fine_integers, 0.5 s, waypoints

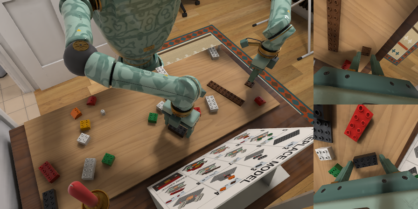R 598 -131 814, 0 0 -100, 91 42 0, 78. L 559 249 842, 1 0 -100, -36 93 0, 29. Base. Camera 872 -371 1470, -50 28 -82, 49 87 0
59803,-13087,81377,-16879,-26459,33,7800,55942,24948,84239,-5725,30844,-65,2925,0,0,0

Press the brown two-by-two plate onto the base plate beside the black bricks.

59806,-13029,81325,-16888,-26463,-11,5243,55948,24955,84234,-5727,30842,-68,2925,1,7,-1
